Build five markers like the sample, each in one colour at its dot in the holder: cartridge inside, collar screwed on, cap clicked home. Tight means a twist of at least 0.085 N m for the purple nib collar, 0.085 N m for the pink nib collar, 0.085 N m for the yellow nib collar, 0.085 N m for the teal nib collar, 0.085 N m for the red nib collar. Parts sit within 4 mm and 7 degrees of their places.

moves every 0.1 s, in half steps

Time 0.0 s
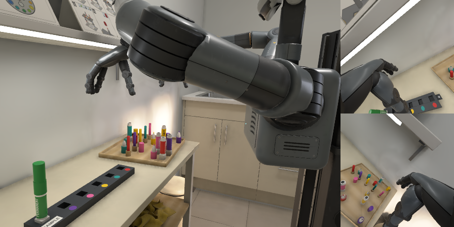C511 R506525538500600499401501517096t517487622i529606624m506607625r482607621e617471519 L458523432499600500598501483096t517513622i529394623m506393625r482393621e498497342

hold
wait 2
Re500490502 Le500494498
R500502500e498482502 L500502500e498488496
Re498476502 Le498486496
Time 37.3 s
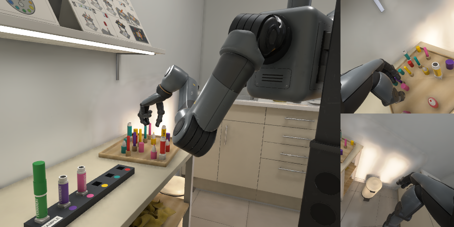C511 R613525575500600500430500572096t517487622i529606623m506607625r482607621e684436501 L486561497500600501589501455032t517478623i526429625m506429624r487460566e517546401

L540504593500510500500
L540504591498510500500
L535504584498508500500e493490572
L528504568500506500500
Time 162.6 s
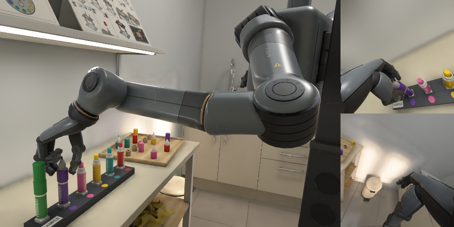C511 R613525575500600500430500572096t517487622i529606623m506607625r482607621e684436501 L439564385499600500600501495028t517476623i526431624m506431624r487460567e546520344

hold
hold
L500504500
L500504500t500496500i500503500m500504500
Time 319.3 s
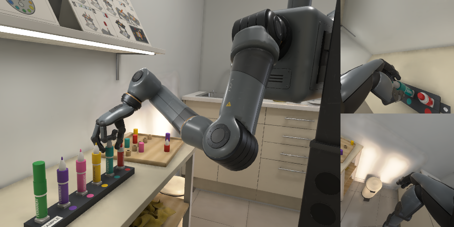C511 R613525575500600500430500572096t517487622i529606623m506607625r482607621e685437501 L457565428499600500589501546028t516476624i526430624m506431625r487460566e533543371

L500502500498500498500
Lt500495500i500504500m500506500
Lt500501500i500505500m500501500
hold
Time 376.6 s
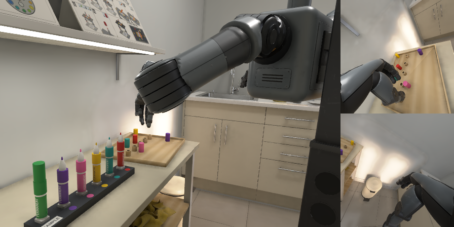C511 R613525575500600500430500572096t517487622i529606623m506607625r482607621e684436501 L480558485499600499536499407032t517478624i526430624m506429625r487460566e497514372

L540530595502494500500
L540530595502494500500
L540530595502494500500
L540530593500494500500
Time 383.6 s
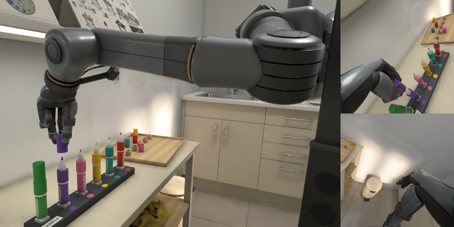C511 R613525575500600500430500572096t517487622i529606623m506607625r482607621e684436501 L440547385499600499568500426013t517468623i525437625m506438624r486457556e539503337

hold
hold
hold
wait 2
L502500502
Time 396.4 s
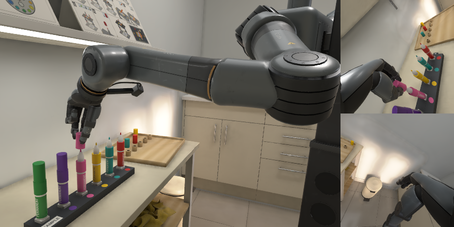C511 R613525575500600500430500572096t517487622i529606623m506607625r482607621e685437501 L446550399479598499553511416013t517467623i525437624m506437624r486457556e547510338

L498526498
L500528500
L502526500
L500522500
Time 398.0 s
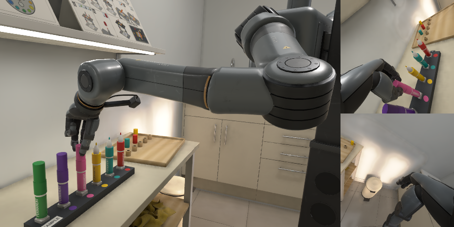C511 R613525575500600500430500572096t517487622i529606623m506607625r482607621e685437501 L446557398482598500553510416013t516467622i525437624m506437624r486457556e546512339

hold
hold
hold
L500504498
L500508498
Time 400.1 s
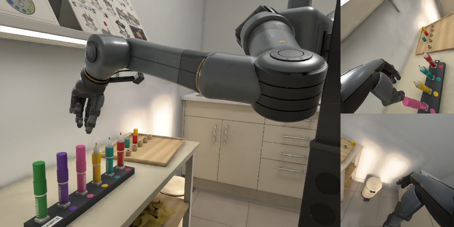C511 R613525575500600500430500572096t517487622i529606623m506607625r482607621e684437501 L447544406482598500553510416030t517476623i526429624m506430624r487459566e542509339

L508506601502498498500
L509516607502496498500
L511520607502496500500
L511522605
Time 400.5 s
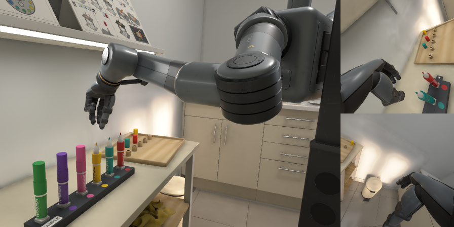C511 R613525575500600500430500572096t517487622i529606623m506607625r482607621e685437501 L449546429483599500556510418030t517476623i526429624m506430624r487460566e530512343

L509524605502498500500
L509524607504496498500
L509524607504496498500
L509524607502496500500
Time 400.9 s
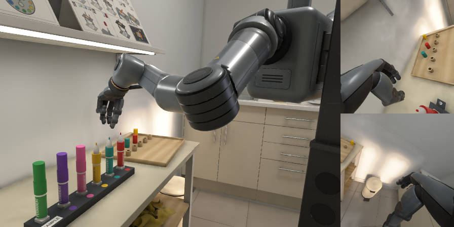C511 R613525575500600500430500572096t517487622i529606623m506607625r482607621e685437501 L451552455484599501558511419030t517476623i526429624m506430624r487460566e517517354

L509524607502496500500
L511524607504496498500
L511524607
L511524607502498500500
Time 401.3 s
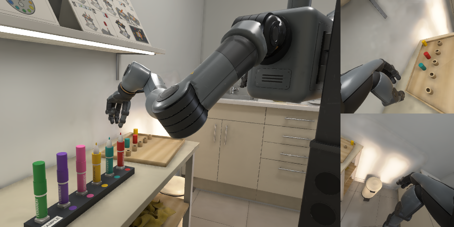C511 R613525575500600500430500572096t517487622i529606623m506607625r482607621e684437501 L454557478484599502561511421030t517476623i526429624m506430624r487460566e506526371

L509524607504496500500
L509524607504496498500
L511524607502496498500
L511524607502496500500
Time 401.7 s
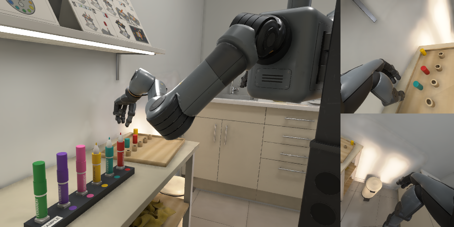C511 R613525575500600500430500572096t517487622i529606623m506607625r482607621e684437501 L456562502485599503564512424030t517476623i526429624m506430624r487460566e502534393

L511524605504498500500
L511524607504498498500
L509524605502496498500
L511526607
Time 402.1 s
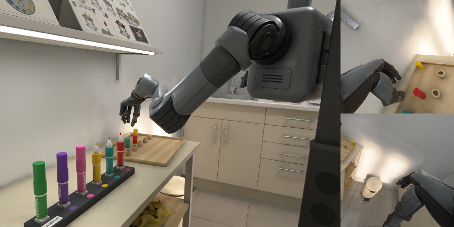C511 R613525575500600500430500572096t517487622i529606623m506607625r482607621e684437501 L458567525486599504566512426030t517476623i526429624m506430624r487460566e502536415

L511526605502498500500
L509524603504498500500
L510522595
L509518575502498500500
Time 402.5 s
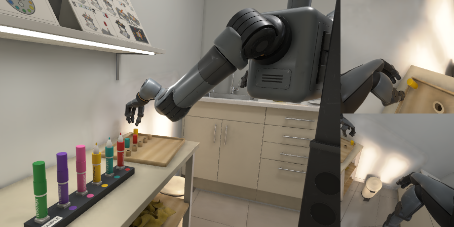C511 R613525575500600500430500572096t517487622i529606623m506607625r482607621e685437501 L460572547486599505567513427030t517476623i526429624m506430624r487460566e505532436

L507514553
L504508528
hold
hold
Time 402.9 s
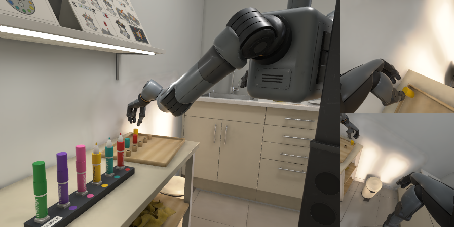C511 R613525575500600500430500572096t517487622i529606623m506607625r482607621e685437501 L460573552486599505567513427030t517476623i526429624m506430624r487460566e507529444

hold
hold
hold
L502512500
L502526500
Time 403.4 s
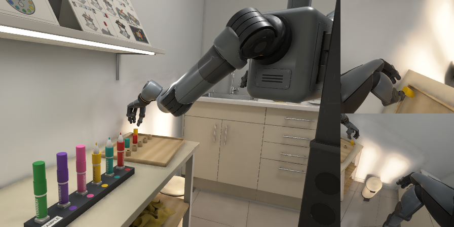C511 R613525575500600500430500572096t517487622i529606623m506607625r482607621e685437501 L460574552486599505567514427030t517476623i526429624m506430624r487460566e508530444

L502538500500500498500
L502540500
L502536500
L502526498
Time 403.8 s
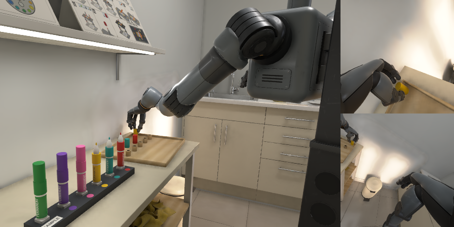C511 R613525575500600500430500572096t517487622i529606623m506607625r482607621e684437501 L461582552487599505567513427030t517476623i526429624m506430624r487460566e510531445

L500514498
L500504500
hold
hold
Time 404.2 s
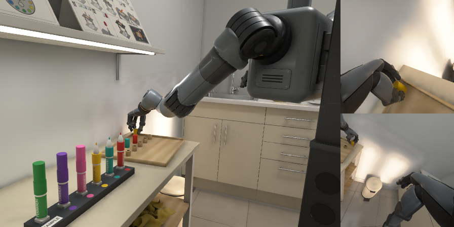C511 R613525575500600500430500572096t517487622i529606623m506607625r482607621e685437501 L461584552487599505567513427030t517476623i526429624m506430624r487460566e510531446

Lt500499500i500502500m500502500
L498500498500500502500t500493500i499508500m500508500
Lt500499500i500501500m500501500
L500502500t501488498i500505499m500505498r500500499
Lt500499501i500503500m500503500r500500501
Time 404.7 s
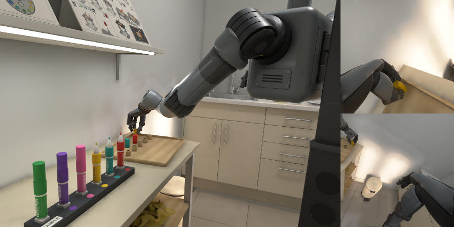C511 R613525575500600500430500572096t517487622i529606623m506607625r482607621e685437501 L461584552486599505567513427021t517471623i525434624m506434624r487460566e510531445

Lt500499501r500500501
Lt500498500i500501500m500501500
L500498498t502483494i500506498m500505497r500500497
L500486498t503472489i499511496m500510495
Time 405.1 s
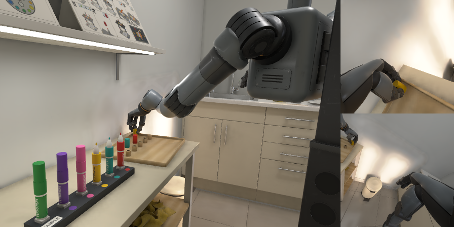C511 R613525575500600500430500572096t517487622i529606623m506607625r482607621e685437501 L461584552486599505567513427016t517469623i525436624m506437624r487460566e510531445

L500468500t504472487i499513495m500512494r500500497e486492493
L500444500t504472488i499516494m500514494r500500497
L500428500m500515494r500500497
L500428496r500500497
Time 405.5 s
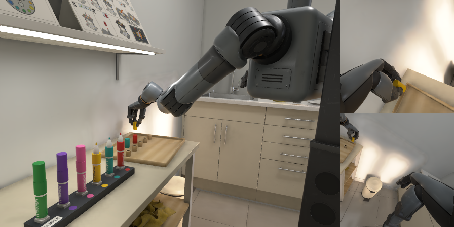C511 R613525575500600500430500572096t517487622i529606623m506607625r482607621e685437501 L461573552486599506567514427013t517466622i525436624m506437623r487460562e507529444

L499438488i499516495m500514494r500500497
L496454466
L496470440t504473488i499515495r500499497
L493478415
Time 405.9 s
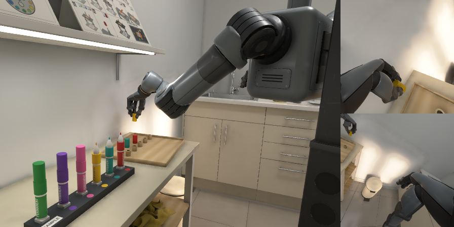C511 R613525575500600500430500572096t517487622i529606623m506607625r482607621e685437501 L461563544486599505567514427013t517467622i525437624m506437624r487459559e504531436

L492480399t504475489i499514495m500513494
L491482391498498498500t504475490m500512495r500499499e488518403
L491484389e492512401
L493484391498498500500t503476490r500499499e498510402
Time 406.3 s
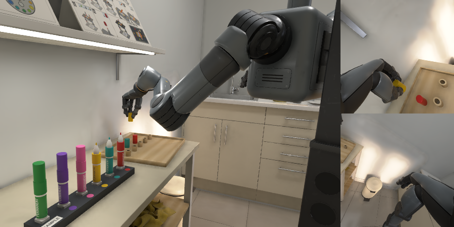C511 R613525575500600500430500572096t517487622i529606623m506607625r482607621e685437501 L459558522486599505568514428013t517467622i525437624m506437624r487458557e502535415

L493486391500496500500i499513495e504506402
L493486391
L493484391
L493484391498498498500
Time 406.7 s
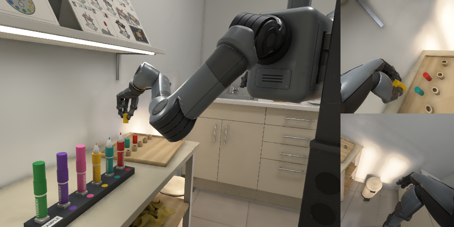C511 R613525575500600500430500572096t517487622i529606623m506607625r482607621e685437501 L457555498486599506569514429013t517467622i525437624m506437624r486457556e504536393

L493486391498496500500
L491486391
L491484391498498498500
L493484391498496498500
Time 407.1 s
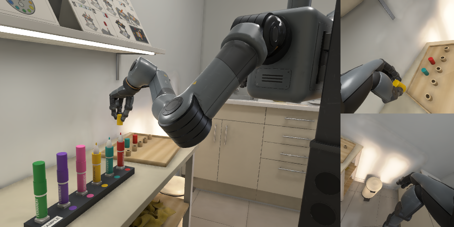C511 R613525575500600500430500572096t517487622i529606623m506607625r482607621e685437501 L456551474486599505570513430013t517467622i525437624m506437624r486457556e510532373

L493486391
L493486391500498500500
L493484391500498500500
L491484391
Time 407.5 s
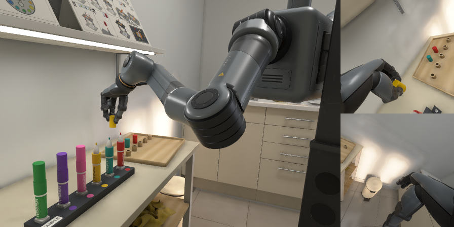C511 R613525575500600500430500572096t517487622i529606623m506607625r482607621e685437501 L454548450486599505571514431013t517467622i525437624m506437624r486457556e523525355

L491484393498496500500
L493486393
L493488393
L492492401
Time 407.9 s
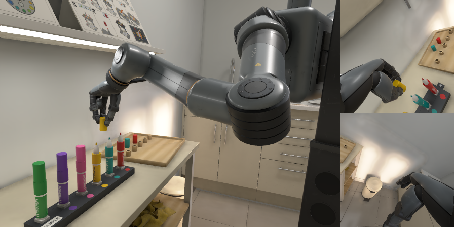C511 R613525575500600500430500572096t517487622i529606623m506607625r482607621e685437501 L452545427485599504572514432013t517467622i525437624m506437624r486457556e538520345

L493498415
L496512442
L498522472500498500500t504475490
L499518490
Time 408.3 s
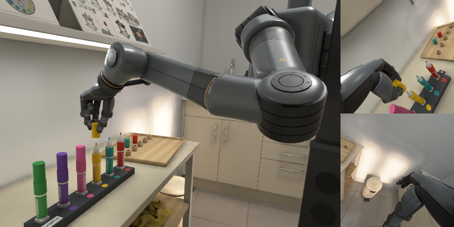C511 R613525575500600500430500572096t517487622i529606623m506607625r482607621e685437501 L451547413485599504573514433013t517467622i525437624m506437624r486457556e547518342

hold
L500500500498500500500
hold
L500500502
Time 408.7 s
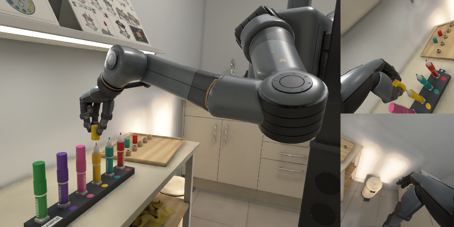C511 R613525575500600500430500572096t517487622i529606623m506607625r482607621e685437501 L451548413485599504573513433013t517467622i525437624m506437624r486457556e547518342

L500506500500500498500
L502510500502500498500
L502516498502500496500
L502522496502500496500
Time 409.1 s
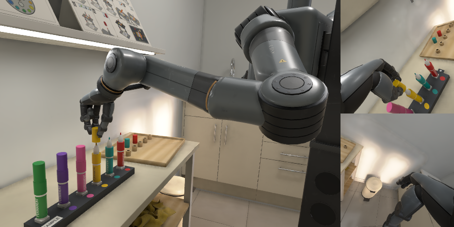C511 R613525575500600500430500572096t517487622i529606623m506607625r482607621e685437501 L452550413487599504573512433013t517467622i525437624m506437624r486457556e547518343

L500526498502500498500
L500528500
L500526500
L502522500
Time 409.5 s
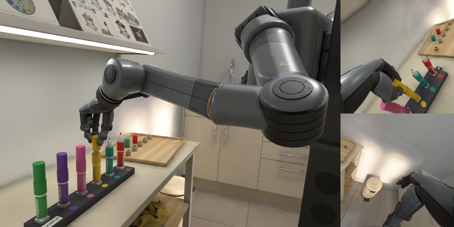C511 R613525575500600500430500572096t517487622i529606623m506607625r482607621e685437501 L452556413488599505573512433013t517467622i525437624m506437624r486457556e548520343

L502520500
L500518500
L500518500
L500520498
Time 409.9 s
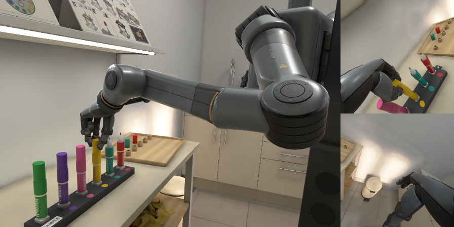C511 R613525575500600500430500572096t517487622i529606623m506607625r482607621e685437501 L452558413487599506573513433013t517466622i525437624m506437624r486457556e549521344

L500520498t505474489i499514495m500513494
L500518498
L500510498t505473488i499515495m500514494
L500502498
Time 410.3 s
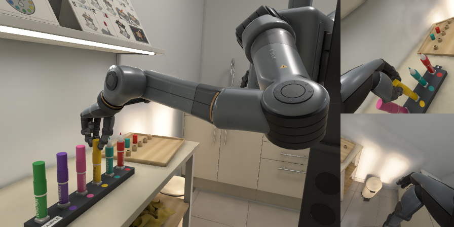C511 R613525575500600500430500572096t517487622i529606623m506607625r482607621e685437501 L452558413487599506573513433013t517466622i525437624m506437623r486457556e549521344

L498496498
L498490498
L500490500
hold
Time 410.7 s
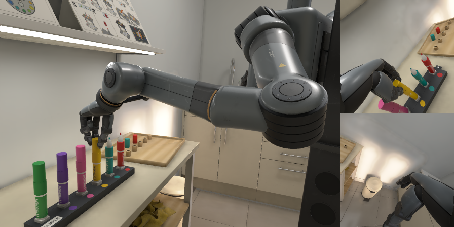C511 R613525575500600500430500572096t517487622i529606623m506607625r482607621e685437501 L452557413488599505573512433013t518466622i525436624m506438623r486457556e548520344

hold
L500498500
Lt503474489m500513494
hold
L500500500
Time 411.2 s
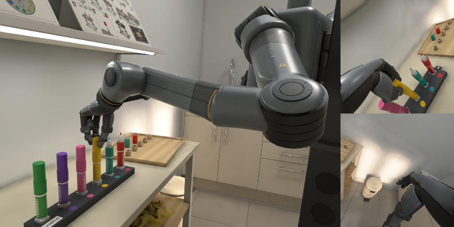C511 R613525575500600500430500572096t517487622i529606623m506607625r482607621e685437501 L452556413488599505573512433013t517467622i525436624m506438623r486457556e548520343

L500506500
L500510500i499514495
hold
hold
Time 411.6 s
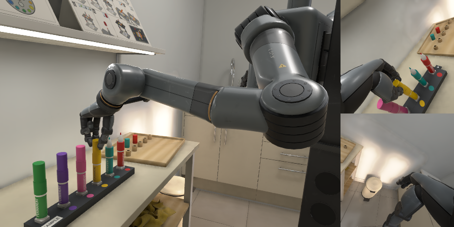C511 R613525575500600500430500572096t517487622i529606623m506607625r482607621e685437501 L452558413488599505573513433014t517467623i525436624m506437624r486457556e549521344

hold
L500502500t502487496i499507498m500507498
Lt500499500i500501500m500501500
Lt500501500i500499500m500499500
Lt500501500i500498500m500498500
L500500500t500501500i500498500m500498500
L500496500t500502500i500497500m500498500
L500482500t500508500i501494500m500494500r500501504
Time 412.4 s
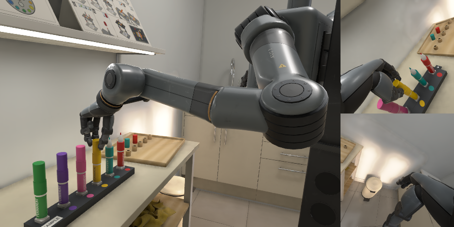C511 R613525575500600500430500572096t517487622i529606623m506607625r482607621e685437501 L452557413488599505573512433019t517470623i525433624m506434624r486457556e549521344

L500466500i500495500r500501505
L500450500i500498500m500497500r500500506
L502444506r500501505
L501456520t500501501r500501505
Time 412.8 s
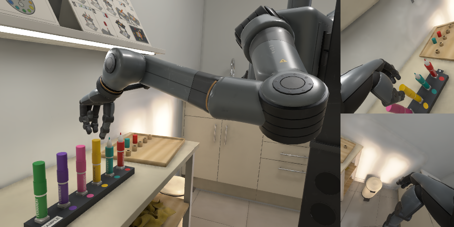C511 R613525575500600500430500572096t517487622i529606623m506607625r482607621e685437501 L452548413488599505573512433031t517477623i526429624m506430624r487458563e547518342

L501474540
L502492562
L505502584502498502500
L506512597502496504500m500500501
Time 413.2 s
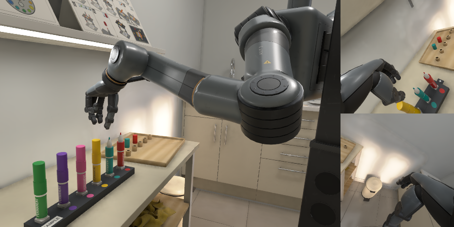C511 R613525575500600500430500572096t517487622i529606623m506607625r482607621e685437501 L453545426488599506574513434031t517477624i526429624m506430624r487459566e538520345

L506518601502498504500
L506520601502498504500
L508522601504498504500r500500501
L508522601504498504500
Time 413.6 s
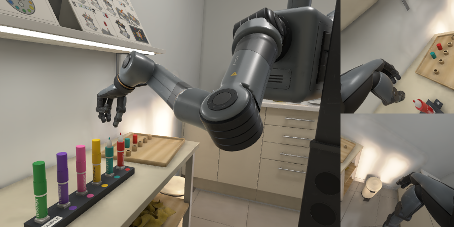C511 R613525575500600500430500572096t517487622i529606623m506607625r482607621e685437501 L454549448485599507575516435031t517477624i526429624m506430625r487459566e526527355

L508522601502496504500
L506522601502496504500
L505522603504498504500
L508522601504498504500
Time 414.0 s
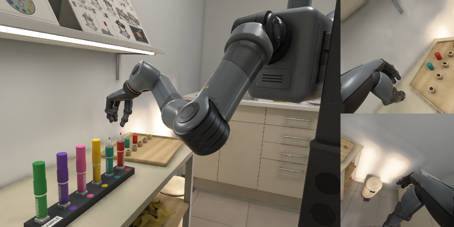C511 R613525575500600500430500572096t517487622i529606623m506607625r482607621e685437501 L455554471481598508576519438031t517477624i526429624m506430625r487459567e516535371

L508522599502498504500
L508522601502498504500
L506524599502498504500
L506530595502498502500
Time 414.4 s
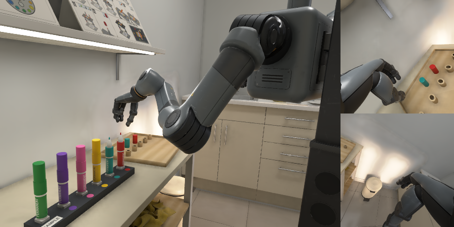C511 R613525575500600500430500572096t517487622i529606623m506607625r482607621e685437501 L457559493478597508577522440031t517477624i526429624m506430625r487459567e511541390

L506538587502498502500
L504544560
L502546534
L501542514
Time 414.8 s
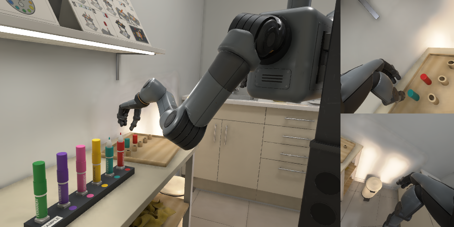C511 R613525575500600500430500572096t517487622i529606623m506607625r482607621e685437501 L457568507477597508577523440031t517477624i526429624m506430625r487459567e511543403

L500536502502500500500
L498522496
L500508498
hold
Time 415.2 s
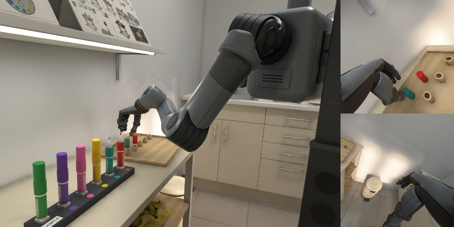C511 R613525575500600500430500572096t517487622i529606623m506607625r482607621e685437501 L458573507477597509577523440031t517477624i526429624m506430625r487459567e513544403

hold
L500512500
L500526500e500498496
L500536500
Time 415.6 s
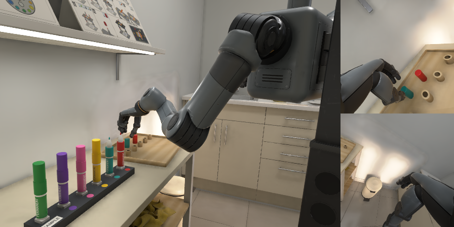C511 R613525575500600500430500572096t517487622i529606623m506607625r482607621e685437501 L458576507477597509577523441031t517477624i526429624m506430625r487459567e513544402

L500540500
L500538498
L500528498
L502514500
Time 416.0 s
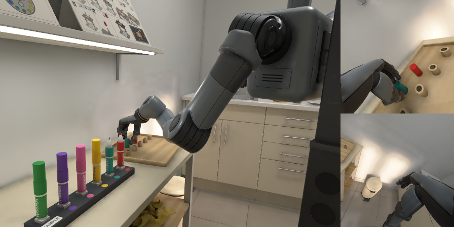C511 R613525575500600500430500572096t517487622i529606623m506607625r482607621e685436501 L457584507477597509577523440031t517477624i526429624m506430625r487459567e515545402

hold
hold
hold
L498500500500500502500t500494500i500504501m500506500
Lt500489500i499510501
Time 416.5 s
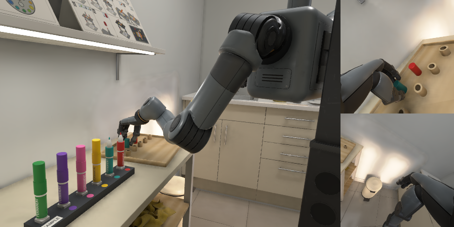C511 R613525575500600500430500572096t517487622i529606623m506607625r482607621e684436501 L457584507477597508577524440026t517474624i525431625m506433625r487459567e515545402

Lt500495500i499507500m500506500
Lt500495500i499507500m500506500
Lt500494498i500505498m500503498r500500499
Lt502481494i499510497m500507496r500500497
